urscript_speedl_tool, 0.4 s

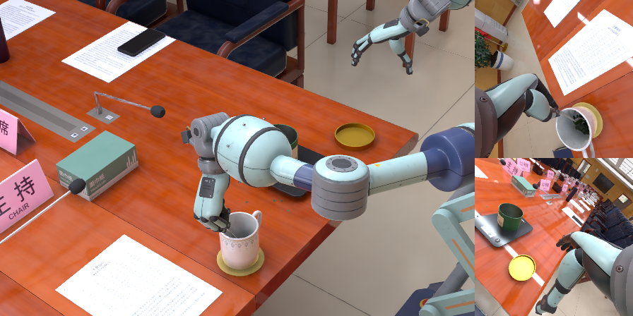R 309 1076 1661, 1 100 0, -92 1 40, 96, tips 15 -21 117, 21 115 119, 4 116 120, -13 115 117. L -80 1140 1184, 36 92 16, 43 -31 84, 0, tips 15 -41 124, 16 -53 125, 7 -45 63, -10 -43 55. Camera 2041, -3 63 78, 100 5 0

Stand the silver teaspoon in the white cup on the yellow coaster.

speedl(in_tool([0.000, 0.000, 0.000, 0.00, 0.00, 0.00]), a=5) # right
rq_move(0) # right
set_thumb([0.000, 0.000, 0.000]) # right
set_index([0.000, 0.000, 0.000]) # right
set_middle([0.000, 0.000, 0.000]) # right
set_ring([0.000, 0.000, 0.000]) # right
speedl(in_tool([0.002, -0.006, 0.006, 0.00, 0.00, 0.00]), a=5) # left
rq_move(254) # left
set_thumb([0.000, 0.014, 0.005]) # left
set_index([-0.002, -0.016, 0.006]) # left
set_middle([0.000, 0.000, 0.000]) # left
set_ring([0.000, 0.000, 0.000]) # left
